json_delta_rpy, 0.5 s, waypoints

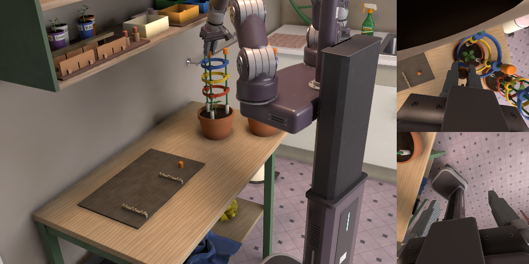R 131 -407 401, 0 0 -100, -58 -82 0, 94. L 538 -81 430, 36 -9 -93, -25 -97 -1, 19. Base. Camera -712 1148 977, 65 -59 -47, -69 -72 -6

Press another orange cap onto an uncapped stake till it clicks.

{"right": {"position": {"x": -0.2, "y": 0.2, "z": 0.1}, "rotation": {"roll": -0.1, "pitch": 0.0, "yaw": 0.0}}, "left": {"position": {"x": -0.7, "y": 1.3, "z": -10.6}, "rotation": {"roll": -0.6, "pitch": -0.1, "yaw": 0.0}, "grip": 0.00}, "base": {"forward": 0.0, "left": -0.1, "turn_left": 0.0}}
